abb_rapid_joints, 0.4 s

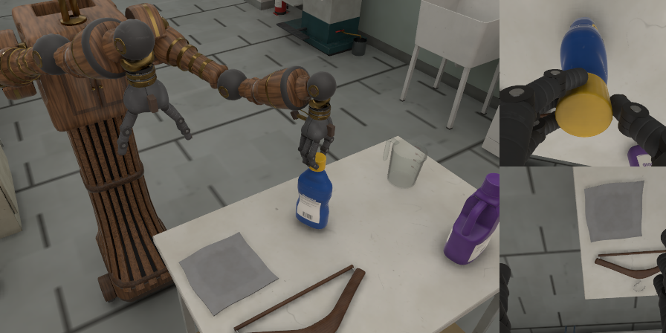R joints 107 -22 9 7 -115 -66, 676 29 493, 0 0 -100, 0 100 0, 126, tips 0 -75 145, 23 74 147, 0 74 147, -23 74 147. L joints 70 23 43 10 -112 -96, 709 481 274, 4 -1 -100, -20 98 -2, 41, tips 0 32 144, 23 -5 146, 0 -27 147, -23 -23 146. Torso joints 831. Camera 1461 -157 1049, -67 37 -64, 50 87 -2
T_ROB_R: MoveAbsJ [107.3,-22.1,9.0,7.1,-114.9,-65.8], vmax, fine, tool0;
T_ROB_R: g_MoveTo 126.1;
T_ROB_R: Set_thumb [0.0,-75.3,145.1];
T_ROB_R: Set_index [23.0,73.6,146.7];
T_ROB_R: Set_middle [0.0,73.6,146.7];
T_ROB_R: Set_ring [-23.0,73.6,146.7];
T_ROB_L: MoveAbsJ [69.8,22.9,42.7,9.6,-111.7,-96.1], vmax, fine, tool0;
T_ROB_L: g_MoveTo 40.8;
T_ROB_L: Set_thumb [0.0,31.5,144.2];
T_ROB_L: Set_index [23.0,-5.2,146.5];
T_ROB_L: Set_middle [0.0,-27.0,146.5];
T_ROB_L: Set_ring [-23.0,-22.7,146.4];
Set_torso [831.3];

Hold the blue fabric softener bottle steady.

T_ROB_R: MoveAbsJ [111.1,-21.9,1.8,8.3,-111.2,-66.3], vmax, fine, tool0;
T_ROB_L: MoveAbsJ [69.5,22.8,44.2,9.8,-112.6,-95.8], vmax, fine, tool0;
T_ROB_L: g_MoveTo 25.9;
T_ROB_L: Set_thumb [0.0,1.8,133.2];
T_ROB_L: Set_index [23.0,1.2,143.5];
T_ROB_L: Set_middle [0.0,-6.0,139.6];
T_ROB_L: Set_ring [-23.0,-1.7,138.5];
